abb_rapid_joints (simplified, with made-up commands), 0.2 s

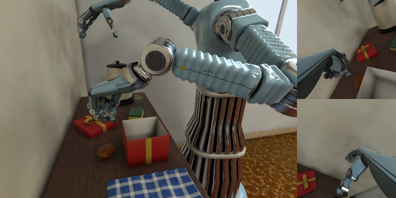R joints 126 38 -86 101 -108 81 -87, 558 88 1107, 0 0 -100, 100 0 0, 108, tips 16 23 126, 25 155 127, 7 155 127, -11 156 122, -28 156 103. L joints -4 65 18 113 79 -57 -13, 479 369 882, 0 0 -100, -92 40 0, 5, tips 16 -75 126, 26 -97 128, 7 -98 127, -10 -63 72, -21 -60 63. Torso joints 331. Camera 360 820 1112, 0 -93 -36, -100 0 0
T_ROB_R: MoveAbsJ [125.5,38.4,-85.6,101.0,-108.4,80.9,-86.8], v10, fine, tool0;
T_ROB_R: g_MoveTo 108.0;
T_ROB_R: Set_thumb [16.1,22.8,126.3];
T_ROB_R: Set_index [24.9,155.3,127.3];
T_ROB_R: Set_middle [6.5,155.1,127.3];
T_ROB_R: Set_ring [-11.4,155.8,122.5];
T_ROB_R: Set_little [-28.0,155.9,103.0];
T_ROB_L: MoveAbsJ [-3.8,64.8,18.5,112.6,78.8,-57.0,-13.1], v10, fine, tool0;
T_ROB_L: g_MoveTo 5.5;
T_ROB_L: Set_thumb [15.8,-75.3,126.4];
T_ROB_L: Set_index [25.9,-96.9,127.6];
T_ROB_L: Set_middle [6.7,-97.6,127.3];
T_ROB_L: Set_ring [-9.6,-63.1,71.7];
T_ROB_L: Set_little [-20.6,-60.3,63.1];
Set_torso [331.4];

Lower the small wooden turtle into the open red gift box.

T_ROB_L: MoveAbsJ [-3.5,64.2,17.3,113.0,75.8,-56.2,-10.2], v40, fine, tool0;
T_ROB_L: g_MoveTo 55.4;
T_ROB_L: Set_thumb [15.8,-47.3,127.4];
T_ROB_L: Set_index [25.9,-128.9,127.6];
T_ROB_L: Set_middle [6.7,-128.6,127.3];
T_ROB_L: Set_ring [-9.8,-63.0,71.9];
T_ROB_L: Set_little [-19.9,-60.5,63.2];
